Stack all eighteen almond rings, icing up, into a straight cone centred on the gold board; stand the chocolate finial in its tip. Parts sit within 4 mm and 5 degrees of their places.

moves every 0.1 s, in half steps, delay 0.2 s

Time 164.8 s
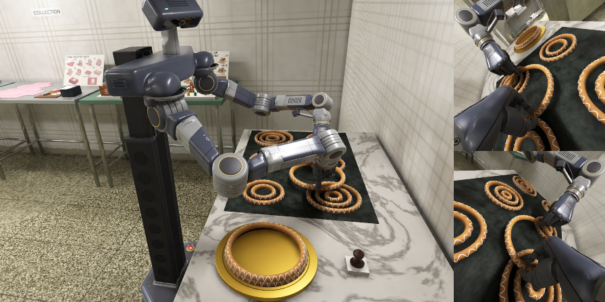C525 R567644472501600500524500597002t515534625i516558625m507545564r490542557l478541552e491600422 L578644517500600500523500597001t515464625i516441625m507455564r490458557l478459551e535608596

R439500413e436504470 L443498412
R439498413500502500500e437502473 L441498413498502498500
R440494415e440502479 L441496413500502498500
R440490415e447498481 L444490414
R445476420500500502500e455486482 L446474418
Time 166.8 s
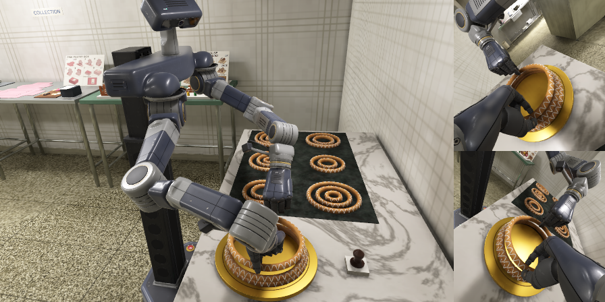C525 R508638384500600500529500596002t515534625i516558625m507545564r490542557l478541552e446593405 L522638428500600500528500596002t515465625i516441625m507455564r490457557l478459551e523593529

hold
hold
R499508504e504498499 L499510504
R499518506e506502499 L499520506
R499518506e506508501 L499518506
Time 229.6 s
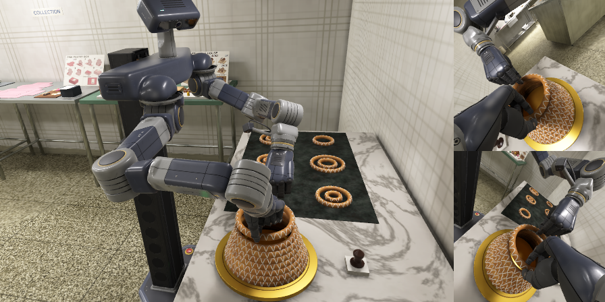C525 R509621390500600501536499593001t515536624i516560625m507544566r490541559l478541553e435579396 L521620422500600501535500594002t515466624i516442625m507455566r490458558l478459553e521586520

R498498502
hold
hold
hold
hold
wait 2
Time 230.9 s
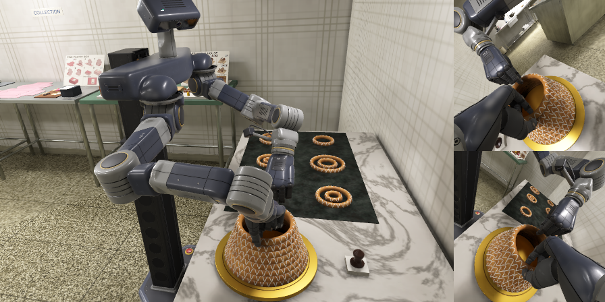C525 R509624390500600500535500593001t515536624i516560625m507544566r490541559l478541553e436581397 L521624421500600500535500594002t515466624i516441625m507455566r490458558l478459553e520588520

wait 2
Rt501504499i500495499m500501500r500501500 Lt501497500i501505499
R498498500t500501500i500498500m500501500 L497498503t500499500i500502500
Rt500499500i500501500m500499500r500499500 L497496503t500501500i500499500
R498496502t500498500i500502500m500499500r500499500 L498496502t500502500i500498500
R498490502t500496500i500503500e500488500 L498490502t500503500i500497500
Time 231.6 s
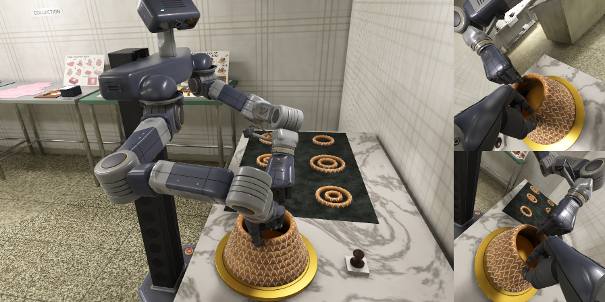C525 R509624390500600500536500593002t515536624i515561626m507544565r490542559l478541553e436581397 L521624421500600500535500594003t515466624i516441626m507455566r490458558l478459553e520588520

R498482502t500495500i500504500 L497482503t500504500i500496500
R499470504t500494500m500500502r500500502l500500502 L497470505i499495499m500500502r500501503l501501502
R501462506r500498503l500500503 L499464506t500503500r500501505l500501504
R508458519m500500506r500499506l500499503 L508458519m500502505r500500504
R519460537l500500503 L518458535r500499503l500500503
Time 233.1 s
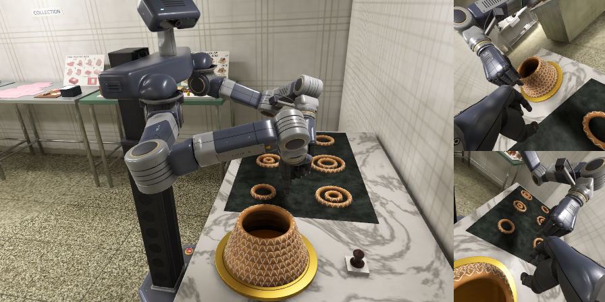C525 R535613429499600499534501594012t515528624i516566626m506544574r491541566l479539559e453575396 L546613460500600499533501594012t514472624i515434625m506457574r490460566l478461559e538593550

R555526588500498500500e572510518 L551524587t501501500
R554528586e573508522 L552528585
R553532586e572508527 L550532585500498500500
R553532586500498498500e575512534 L550534585
R554532584e572516539 L550532585500498500500
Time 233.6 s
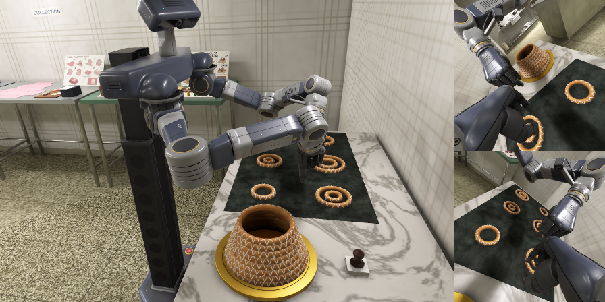C525 R549619450499600500532500595012t515528624i516566626m506544574r491541566l479539559e472576400 L559618482500600500532500595013t515473624i515434625m507457574r490460566l478461559e539599568

R552532585e574514545 L550532585
R553532586500498498500e573512551 L552532585
R554532586e571514558 L552532585502498500500
R554532584e568512563 L550534585
R552534585e565514569 L550534585500498500500
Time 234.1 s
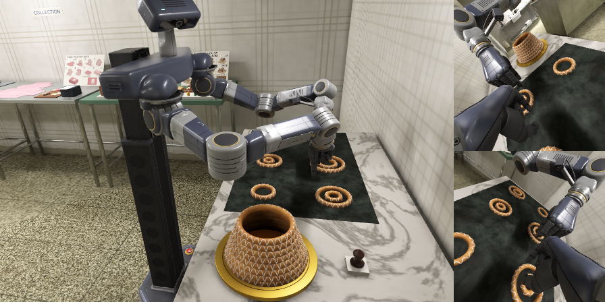C525 R566629476499600500530501595012t515528624i516566626m506544574r491541566l479539559e492579411 L575629507500600500530500595013t515473624i515434625m507457574r490460566l478461559e537604582

R552534585502498498500e562514576 L550534583
R552532585 L550532583
R549534581 L549534581
R548536575 L546534576502498498500
R539532561500500500500 L536530559
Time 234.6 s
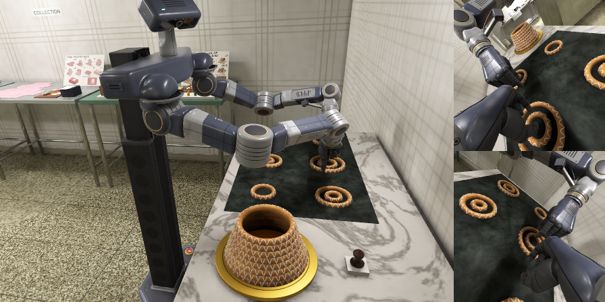C525 R580638497500600500529500596012t515528624i516566626m506544574r491541566l479539559e509583431 L588638528499600499529501596013t515473624i515434625m507457574r490460566l478461559e535604589

R526524543 L526524543
R516514523 L514514526
R504506509 L505506511
R498500502
hold
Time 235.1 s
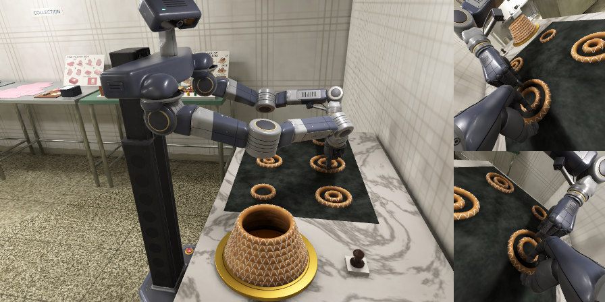C525 R590646513499600500529500596012t515528624i516566626m506544574r491541566l479539559e517587450 L598646543500600500528500596013t515473624i515434625m507457574r490460566l478461559e537601590

R498500498500498498500
hold
R496498499500500500500
hold
hold
R498498498
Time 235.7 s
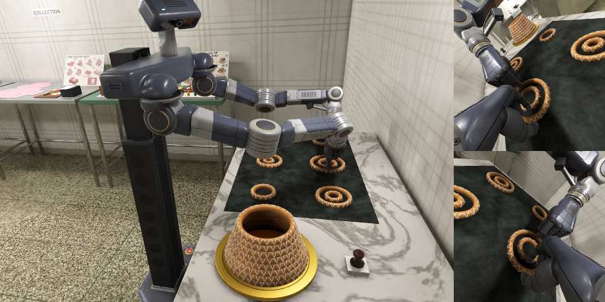C525 R590646513500600500529500596012t515528624i516566626m506544574r491541566l479539559e518587451 L599646544500600500528500596013t515473624i515434625m507457574r490460566l478461559e537601590

hold
hold
L495498495
hold
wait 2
R496512499t501504501i500494500 L498512498t500496500i500503500
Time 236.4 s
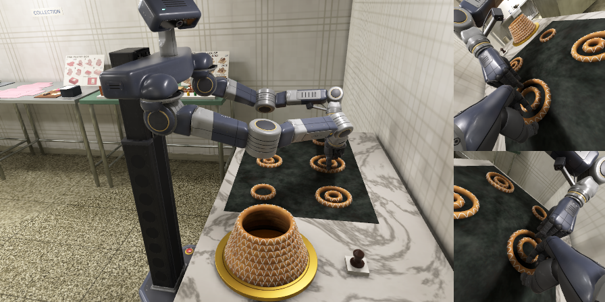C525 R590646513500600500529500596012t515528624i516566626m506544574r491541566l479539559e518587451 L598646543500600500528500596013t515473624i515434625m507457574r490460566l478461559e537601590

R496526499e500510510 L498526498
R496526499t500505500i500493500e500508510 L498526498i501504500
R498516498t500506500i500493500 L498518498t500497500i501504500
R496508499t500506500i500498500 L496508499500500500500
Rt500502499i500497499 Lt500497500i500503500
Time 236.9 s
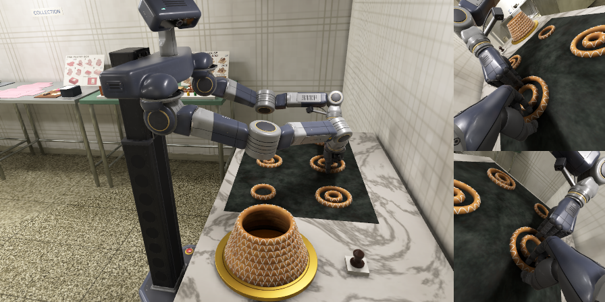C525 R590651513500600500529500596004t515533625i516560626m506544574r491541566l479539559e517588452 L599651543500600500528500596007t515469624i516437625m506456574r490460566l478461559e536602589

Rt500505498i501493498m500500499r499500499 Lt499497500i499499500
Rt501506498i502490497m500500497r499500497l500500497 L498502500
Rt501507498 Lt500497500
Rm500500497r500500497 Lt500497500
Rm500500497r500500497l501501498 Lt500497500i500499500
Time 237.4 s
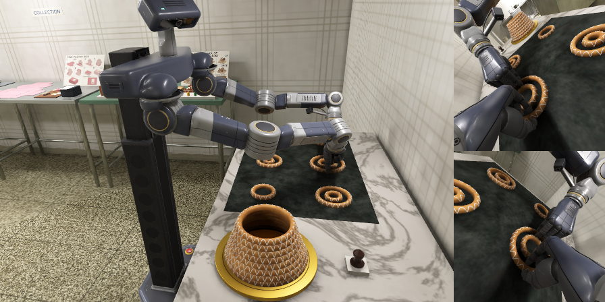C525 R590651513500600500529500596002t515534625i516558626m506544573r490540565l479540558e517589452 L598651543500600500528500596003t515465624i515438625m506456575r490460566l478461559e536602588

Rm500500497l501501498 Lt500496500
Rm500500497r500501497l500501498 Lt500498499i500502499m500500499
Lt500495498i501506498m500500497r500500497l501499498
Rm500500497l500500498
Li501505499m500500497r500500497l501500497
Lm500500497r500500497l500500498
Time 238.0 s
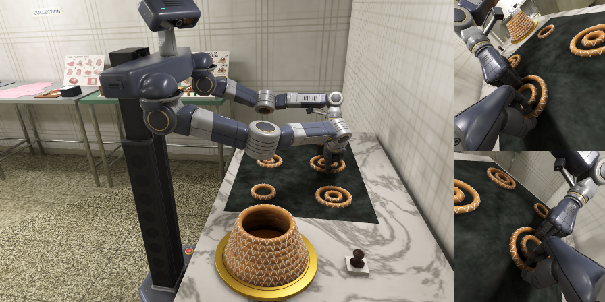C525 R590651513500600500529500596002t515534625i516558626m506544567r490541559l478541554e517589452 L598651543500600500528500596001t515463624i516438624m507456573r490460564l479461558e537602588

R495500497 L498498498m500500497r500500497l500500498
R495496497 L498496498m500500497l500500498
R496488499 L498486498m500500497r500499498l500499498
R495478497 L495478497
R491472490 L490472490
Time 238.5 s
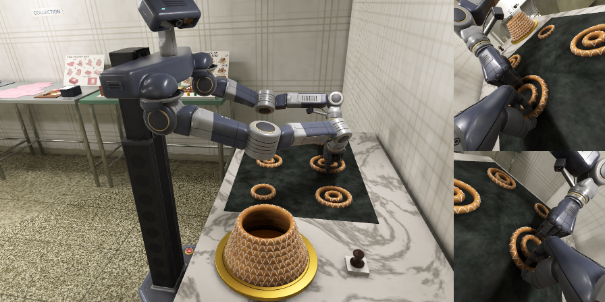C525 R590650513500600500529500596002t515534625i516558626m506544565r490541559l478541553e517589452 L599651543500600500528500596001t515463624i516438625m507456568r490460560l479460555e537602588

R483472479 L483472479m500500498r500499499l500500499
R469480456 L470480458e496508501
R456488434 L457490436e493520497
R447494420e458500413 L447496420e491526488
R441498413500502500500e449502413 L441496413500502500500e491526479
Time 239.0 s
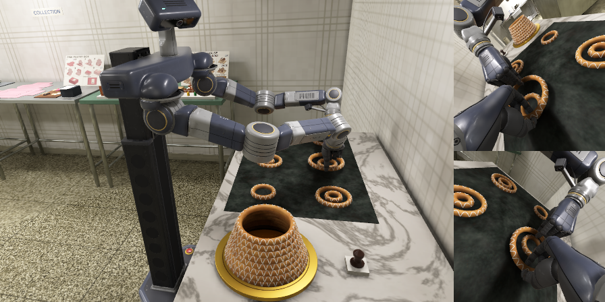C525 R586645508500600500529500596002t515534625i516558626m506544565r490541559l478541553e515586443 L595645538500600500528500596001t515463624i516438625m507456565r490459559l478459553e536603590

R439498413e443504419 L441498413e492522475
R439500413e438506428 L441500413e495520470
R441498413500500502500e436506437 L441498413e497516468
R441500413500502502500e433506441 L441498413500502500500e500510463
R442500415e431506448 L442498415e501508461
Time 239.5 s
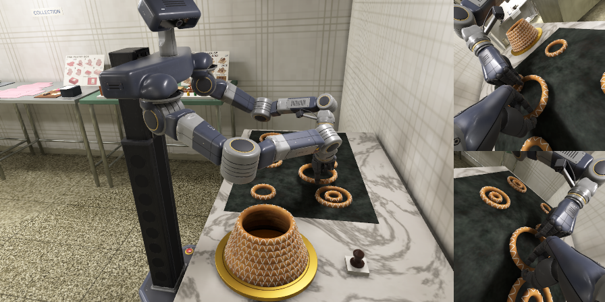C525 R570644482501600500530500595002t515534625i516558626m506544565r490541559l478541553e500587420 L579645512500600500529500596001t515463624i516438625m507456565r490459559l478460553e533610585

R440498415e430506454 L444498414498502500500e500506457
R440498415500502502500e429504459 L444500414e502502454
R442498415e428502465 L442498415500502500500
R442492417e430500471 L444490416
R444480418498502500500e431494475 L446480418498502498500
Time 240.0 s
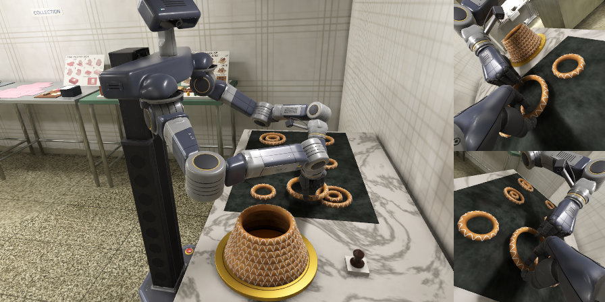C525 R554644458500600500532500595002t515534625i516558626m506544565r490541559l478541553e479588405 L563645488500600500531500595001t515463624i516438625m507456565r490459559l478460553e533612575

R448462424e440484479 L448462424
R451444431e445474482 L451444431500502500500
R458428442e456464485 L460428441
R462420449500502502500e462458488 L464420449
R461422447 L463422447498502500500
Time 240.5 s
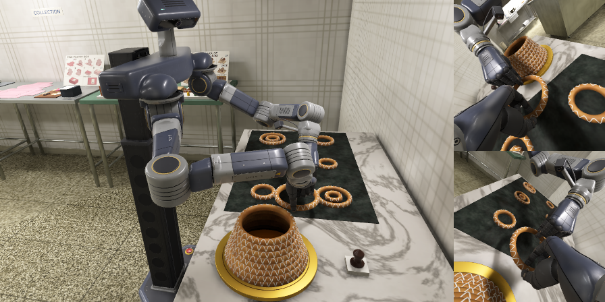C525 R539635437501600500533500594002t515534625i516558626m506544565r490541559l478541553e460586398 L550635466500600501533499594001t515463624i516438625m507456565r490459559l478460553e535607560

R458430440 L460430439
R451446431e462476496 L453446431
R447466422500502500500e454480498 L447464422
R444484418e455490500 L444484418
R442496417e464500502 L442496417498502498500
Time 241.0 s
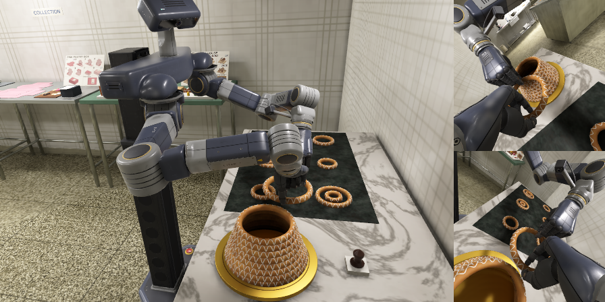C525 R528617419500600500534500594002t516534625i516558626m506544565r490541559l478541553e448577395 L539617449500600500534500594001t515463624i516438625m507456565r490459559l478460553e535594544

R443500419e470502503 L444500418
R446502424e474500504 L448500424t501496499
R455504438498502502500e486498501 L455504438500500500500
R467500454e490496502 L467500454
R480498474498500500500e496500501 L480500474
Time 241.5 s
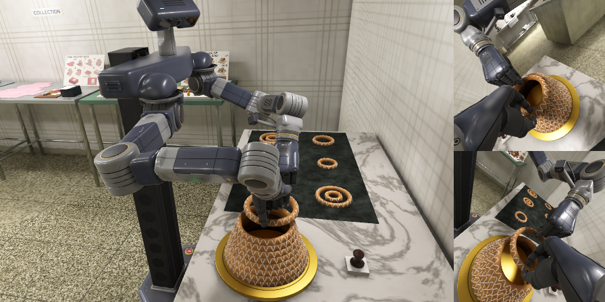C525 R514616398501600501535499594002t516534625i516558626m506544565r490541559l478541553e437576396 L525617428500600500535500594001t515463624i516439625m507456565r490459559l478460553e525586524

R491498490e502500500 L491498490
Re506500499
R498496502 L498496502
hold
hold
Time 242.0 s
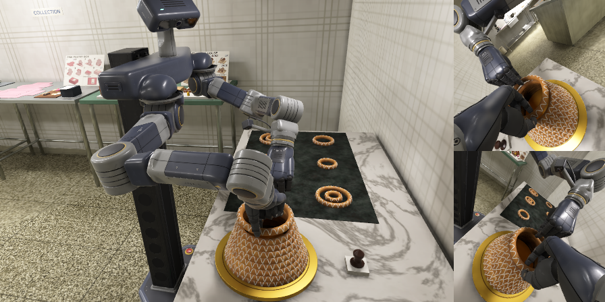C525 R509617391500600500535500594002t515534625i516557626m506544565r490541559l478541553e435575396 L520617420500600500535500594001t516463624i516439625m507456565r490459559l478460553e519583518

hold
hold
L499498506
R499498504 L500498508
Rt502508498r500501499
hold
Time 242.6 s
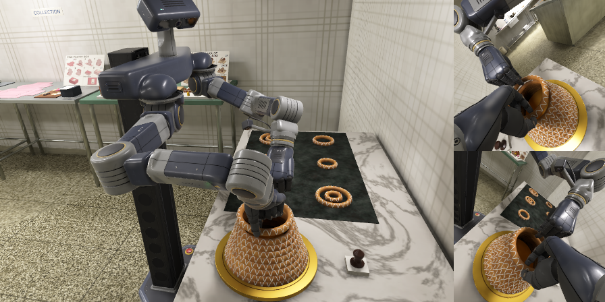C525 R509617391500600500535500594002t515534625i516558626m506544565r490541559l478541553e435575396 L520617420500600500535500594001t516463624i516439625m507456565r490459559l478460553e519583518

hold
R499510504 L499508506
R501520506 L502518508
R501518504 L501518506
R498510502 L499512504t501496499i500505499
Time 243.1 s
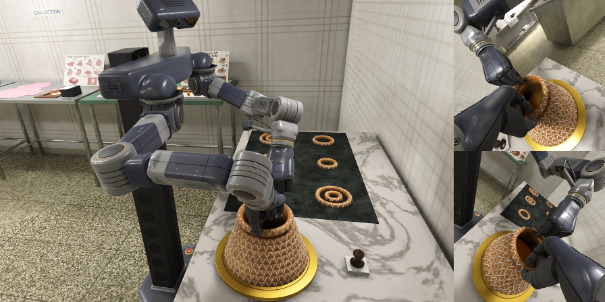C525 R509618391500600500535500594002t516534625i516558626m506544565r490542558l478541552e435576396 L521618421500600500535500594001t516463624i516438625m507456565r490459559l478460553e520584518

hold
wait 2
R498500502t500505498i500494498 Lt501498499i501504499
R498498502t500502500i500498500 Lt500499500i500501500
Rt500499500i500501500 L498498502t500501500i500499500
R498496502t500498500i500502500 L499496504t500502500i500498500
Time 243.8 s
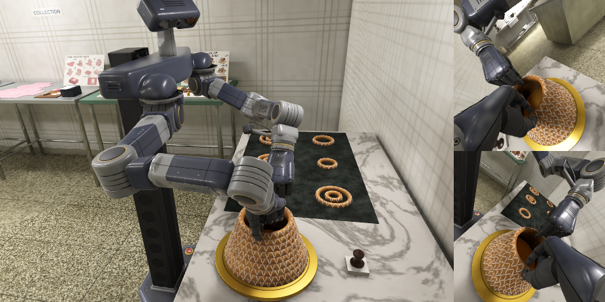C525 R510620391500600500535500594002t516534624i516558626m506544565r490542558l478541552e435577396 L521621421500600500535500594001t516463624i515438625m507456565r490459559l478460553e520586519

R498490502t500497500i500503500 L498490502t500503500i500497500
R498482502t501496500i500504500 L498482502t500504500i500496500
R498470502t500495500i499507499m500499503r500500502l500500502 L497470503t500506500m500500501r500500501l500500501
R499462506i499505499m500499505r500500504l500499503e502480500 L497462507t500506500i499500500m500501505r500501504l500500502
R501458522m500500504r500499504e502474498 L499458523m500500506r500501504
R505460542500498500500m500501504r500500503 L503458542i500501500m500500503r500501504l500500502
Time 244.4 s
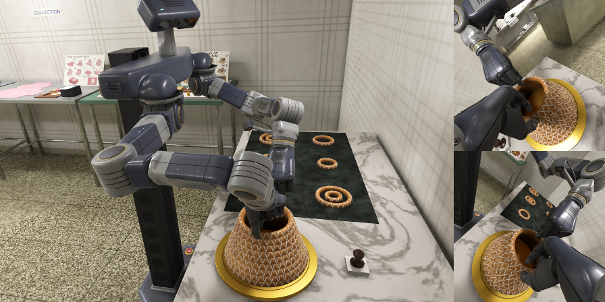C525 R509618391500600500535500594008t516530625i516562626m506544565r490542558l478541552e435576396 L521618421500600500534500594007t515467624i515434625m507456565r490459559l478460553e520584519

R512470571m500501503r500500502l500500502 L511470573500498500500t500501500m499500502e547514555
R516484597500498500500t499500500m500500502r500500502 L514484599m499500502r500500502l500500502
R519494609500496500500m500500502r500500502e502504498 L513496610500496500500r500500502
R519498611500496500500m500500502l500500502e512502497 L513500610500496502500t500501501m500500502l500500502
R519498609502496500500r500499501e518502496 L512502608502496502500m500500502l501501503
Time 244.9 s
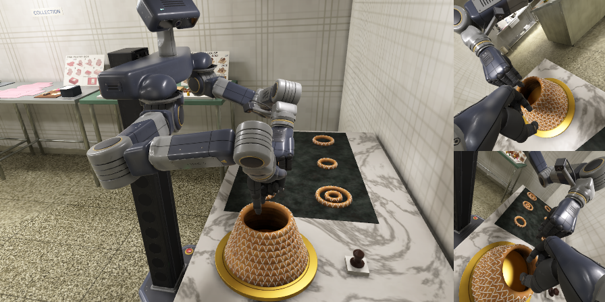C525 R512609406500600500534500594013t515527625i515567625m506544572r490542564l478540557e434572396 L523608435501600500534500594011t515472624i515434625m506457571r490460564l478460556e530587531

R518500607502494500500r500499501e528502496 L512502608502496502500m500500502
R518504607502494500500l501500501e536500496 L512506608502496500500
R518508607502494498500e542500497 L515508609500494500500
R520512606500494498500e551502497 L515512609500494502500
R520516606500494500500e561502498 L512516608502494502500
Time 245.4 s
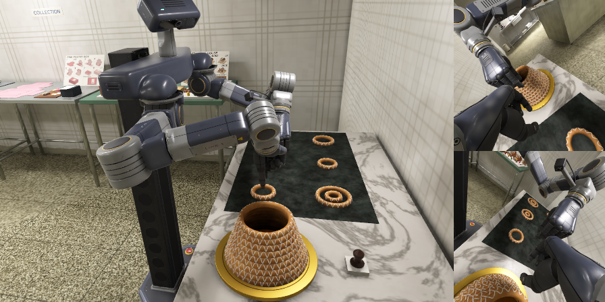C525 R518609435499600500529500596013t515527625i515567625m506544574r490541565l478540559e440571396 L527609465501600500529500596012t515473625i515434625m506457574r490460566l479461560e538598555

R520520606502494500500e568500503 L512522606502494502500
R520522604502494498500e574498508 L511524604
R520522604500494498500e581498512 L511524604500496502500
R520522604500494500500e586498517 L514524606500494500500
R520522604502494500500e590496527 L514524606502492500500
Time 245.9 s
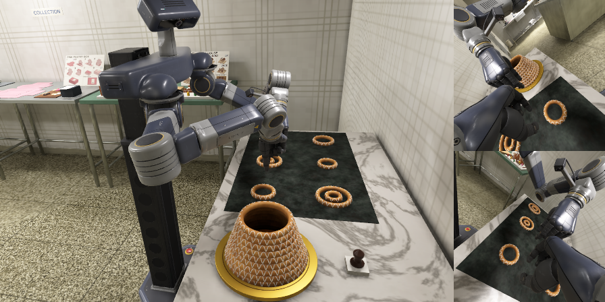C525 R524614464500600500524500597013t515527625i515567625m506544574r490541566l479540559e457571396 L531614494500600500524500597012t515473625i515434625m506457574r490460566l479461560e534609579

R520522604502494498500 L512524606502494502500
R519524602500494498500 L511524604502494502500
R519524602500494500500e594500552 L513524604502494500500e441520573
R522524604502494500500e589498560 L513524604500494500500e439504584
R522522604502494498500e585502567 L513524604500494500500e437494582
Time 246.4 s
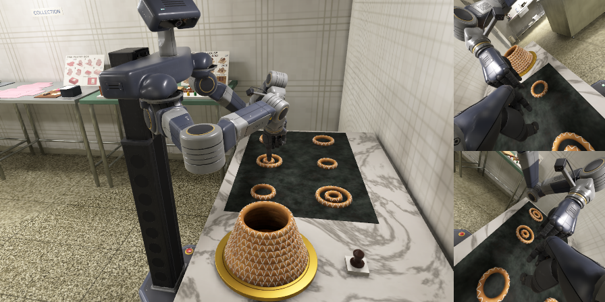C525 R529620490500600500518500598013t515527625i515567625m506544574r490541566l479540559e482570404 L535620519500600499518501598012t515473625i515434625m506457574r490460566l479461560e520621600

R519522602500494498500e578506574 L513524602502494500500e435488576
R519524600500494498500e574510580 L513524602502494502500e435488566
R519524600502494498500e567512585 L513522602500494502500e435486558
R521524602502494500500e559514589 L513522602500494500500e437486549
R521522602502494500500e552516593 L513524602502494500500e440480544
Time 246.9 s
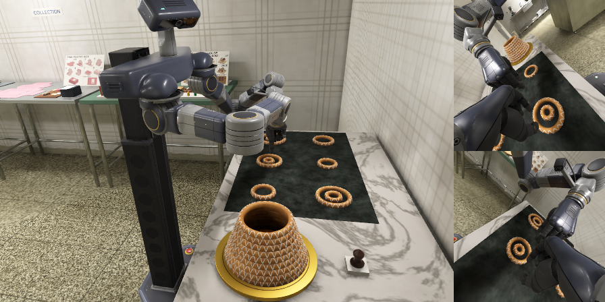C525 R536628521499600499511501599013t515527625i515567625m506544574r490541566l479540559e506570424 L539628551500600500511500599012t515473625i515434625m506457574r490460566l479461560e502620621

R519522600502496498500e542518595 L513524602502494500500e447476539
R519524600500496498500e535518599 L512522600e455482529
R519524600500494498500e527522602 L512522600500496500500e465490518
R518524598e517524603 L512524600502494500500e472492513
R518524598502496500500e509524605 L514524599e480490511
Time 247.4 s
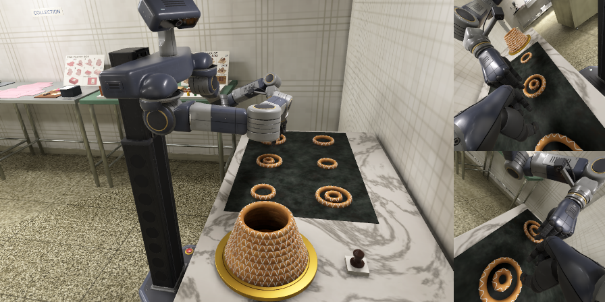C525 R542634550499600500506501600013t515527625i515567625m506544574r490541566l479540559e519574450 L543634579500600499506501600012t515473625i515434625m506457574r490460566l479461560e485616632

R518526596502496500500e500526607 L514526595502496500500e490488510
R518528590502496498500e491526605 L512528590e494488510
R514526573 L508526572500498500500e499490506
R510522551 L506522552e501492504
R506514527 L503514530502498500500
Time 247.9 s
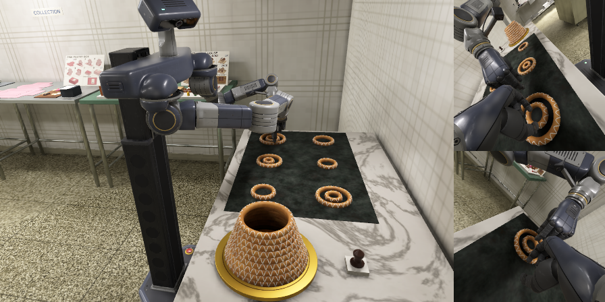C525 R547642577499600499502501600013t515527625i515567625m506544574r490541566l479540559e521581480 L547642606500600499502501600012t515473625i515434625m506457574r490460566l479461560e479613635

R503506512 L501506512
hold
hold
hold
hold
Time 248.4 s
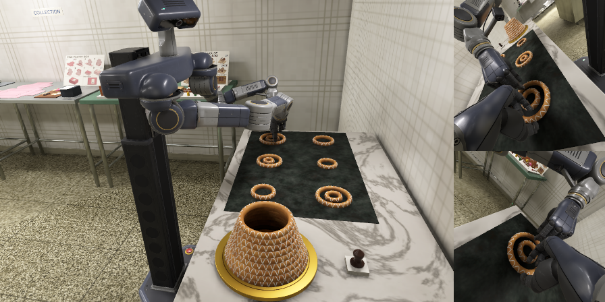C525 R549646585500600500501500600013t515527625i515567625m506544574r490541566l479540559e518584490 L549646615500600500501500600012t515473625i515434625m506457574r490460566l479461560e479612636

hold
R497498497 L497498497
R496498493 L497498495
L497498495
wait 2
R496512499t500502500i500499500 L498512498t500497500i500501500
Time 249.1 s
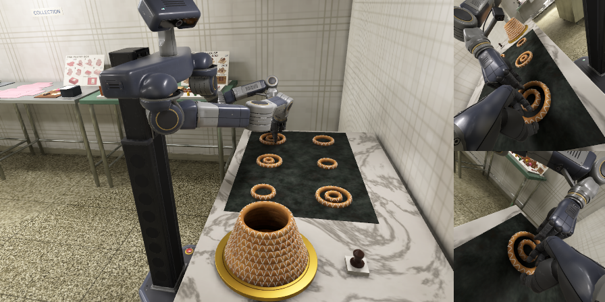C525 R549646585500600500502500600013t515527625i515567625m506544574r490541566l479540559e519584489 L549646614500600500501500600012t515473625i515434625m506457574r490460566l479461560e479612635

R495526497t500506500i500495500 L497526497t500494500i500505500
R497526497 L497526497t500494500
R498518498t500505500i500495500 L498518498t500494500i500505500
R498510498t500505500i500495500 L498508498t500494500i500505500
Rt500505500i501495500 Lt500494500i501505500
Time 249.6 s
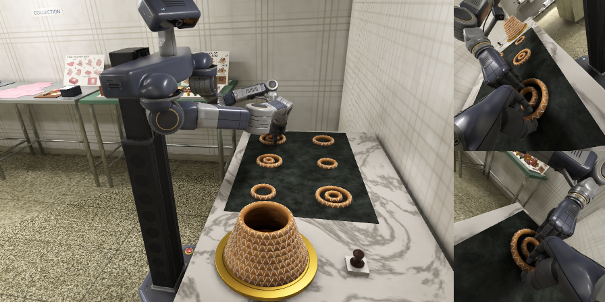C525 R548651585500600500502500600006t515532625i515563625m506544574r490541566l479540559e518586489 L549651614500600500501500600005t515467625i515438625m506457574r490460566l479461560e479614634

Rt500506500i500499500 Lt500493499i500501500
Rt500502499i500497499 Lt501494498i501504499
Rt500506498i501493498m500500499r500500499l500500499 Lt501491497i501508497m500500498r500499498l500500498
Rt501507497i502491497m500500497r500500497l500500497 Lt501492497m500500497r500500497
Lt501491497i501508497m500500497l501500497
Ri501492498m500500497r500500497l501500498 Li501508498m500500497r500500497
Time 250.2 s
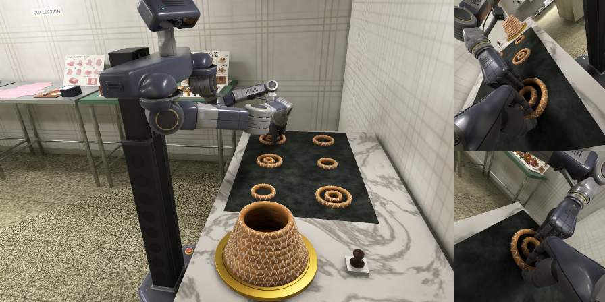C525 R548651585500600500502500600001t515536625i515560626m506544573r490541565l479540559e518587490 L548651614500600500501500600001t515464625i516441626m506457573r490459565l479461559e479615634

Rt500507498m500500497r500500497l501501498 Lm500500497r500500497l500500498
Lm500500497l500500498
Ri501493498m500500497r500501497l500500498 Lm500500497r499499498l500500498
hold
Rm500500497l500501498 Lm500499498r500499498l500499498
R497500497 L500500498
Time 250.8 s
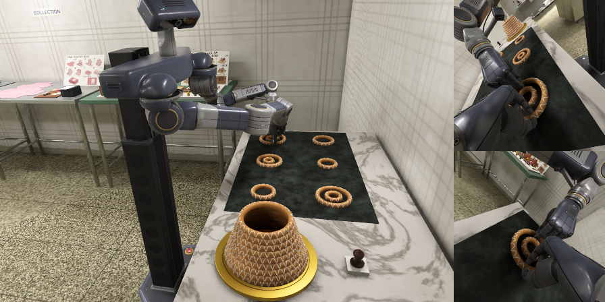C525 R548651585500600501502499600001t515536624i516559626m507544568r490541560l479540554e518587490 L548651614500600500501500600001t515465625i516441626m506456567r490459560l479460555e479615634

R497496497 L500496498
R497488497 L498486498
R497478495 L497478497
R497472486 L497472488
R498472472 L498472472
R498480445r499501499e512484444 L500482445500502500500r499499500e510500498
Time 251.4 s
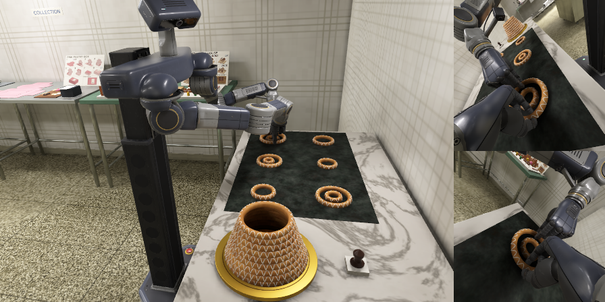C525 R548649585500600500502500600001t515536624i516559626m507544566r490541559l479541553e518586489 L549649614500600500501500600001t515464625i516441626m506455566r490459558l479460553e479614634

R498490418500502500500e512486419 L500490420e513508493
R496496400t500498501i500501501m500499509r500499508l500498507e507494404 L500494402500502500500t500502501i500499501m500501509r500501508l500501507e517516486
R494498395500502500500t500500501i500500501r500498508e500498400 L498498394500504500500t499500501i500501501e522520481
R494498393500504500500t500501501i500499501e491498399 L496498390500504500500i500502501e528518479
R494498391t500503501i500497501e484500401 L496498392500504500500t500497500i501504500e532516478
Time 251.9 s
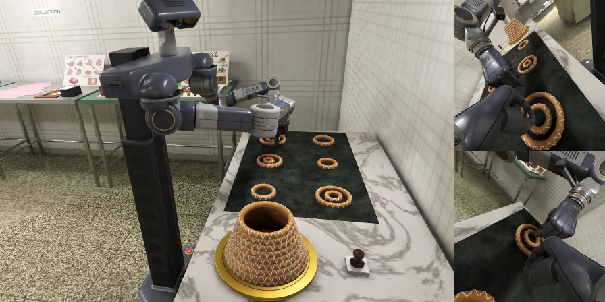C525 R548645571500600500503500600000t515541623i516554624m507544566r490542558l479541553e521582470 L549645600500600500502500600000t516458623i516446624m506455566r490458559l478460553e482616633

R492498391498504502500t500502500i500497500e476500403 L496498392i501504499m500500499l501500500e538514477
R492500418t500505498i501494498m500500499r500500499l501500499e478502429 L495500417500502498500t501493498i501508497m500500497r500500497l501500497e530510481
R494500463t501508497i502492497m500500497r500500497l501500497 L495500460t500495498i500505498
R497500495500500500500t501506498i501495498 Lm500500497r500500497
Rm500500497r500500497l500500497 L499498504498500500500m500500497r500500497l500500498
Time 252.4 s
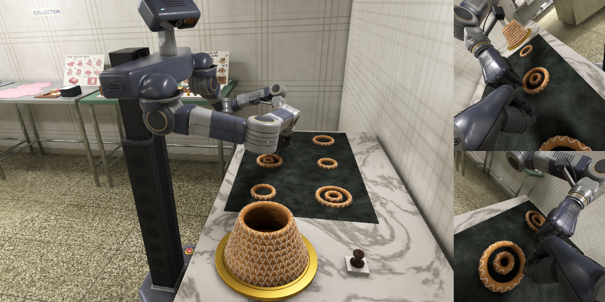C525 R547644541500600500506500600000t515541625i516553626m507543574r490540566l478539559e516582444 L549644571500600500505500600000t515459624i517447626m506456574r490460566l479461560e490620627

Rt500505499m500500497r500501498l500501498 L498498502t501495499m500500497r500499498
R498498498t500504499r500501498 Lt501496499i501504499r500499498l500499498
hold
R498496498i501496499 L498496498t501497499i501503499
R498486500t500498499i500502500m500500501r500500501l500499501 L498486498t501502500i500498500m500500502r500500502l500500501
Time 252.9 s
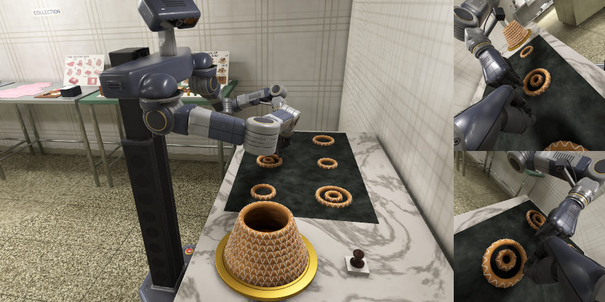C525 R547645539500600500506500600000t515542624i517553625m507543569r490541561l479540555e516582443 L549645568500600500506500600000t515459624i516447626m506456569r490459561l479460555e490620627

R498478509t500489500i499510500m500500504r500499503l500499503 L497478507t500510500i499490500m500500504r499500503
R499478531500498500500t500485500i498514500m500500505r500499505l500499504 L497476531500498500500t500514500i498487500m500500505r499500503l500500502
R500482555500496500500r500499503 L497482558500496500500i498489500r500500502
R502490580500494500500t500494500r500500502e521496575 L498490580500494500500r500500502l500500502
R503498594500492500500e518502590 L497498593500492500500
